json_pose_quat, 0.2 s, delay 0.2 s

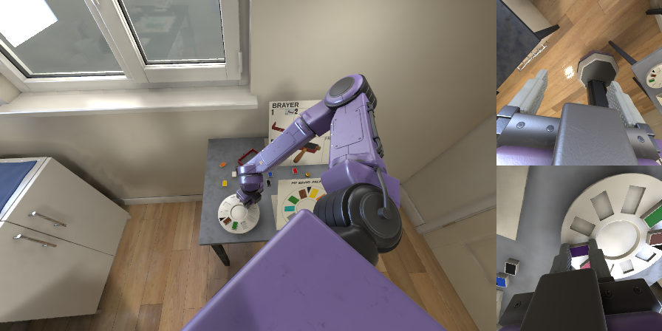R 341 -270 31, 0 0 -100, 3 100 0, 29. L 468 310 437, 0 0 -100, 0 -100 0, 94. Base. Head -42 54. Camera 104 -49 735, 44 -39 -81, -67 -74 0
{"right": {"position": [0.341, -0.270, 0.031], "rotation": [0.001, 0.013, 1.000, 0.001], "gripper": 0.029}, "left": {"position": [0.468, 0.310, 0.437], "rotation": [0.000, -1.000, 0.000, 0.000], "gripper": 0.094}, "base": [0.000, 0.000, 0.000], "head": [-0.731, 0.942]}

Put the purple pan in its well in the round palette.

{"right": {"position": [0.341, -0.270, 0.030], "rotation": [0.001, 0.013, 1.000, 0.000], "gripper": 0.044}, "head": [-0.730, 0.942]}
